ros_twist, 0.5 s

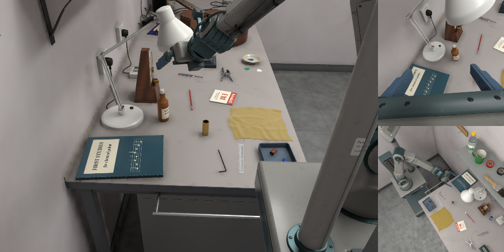R 400 441 348, 62 46 -64, 50 -86 -14, 110. Camera -464 377 756, 81 3 -59, 4 -100 1

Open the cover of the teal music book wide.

twist: {linear: {x: 0.013, y: 0.085, z: -0.199}, angular: {x: -0.22, y: 0.39, z: 0.49}}
gripper: {position: 0.110}
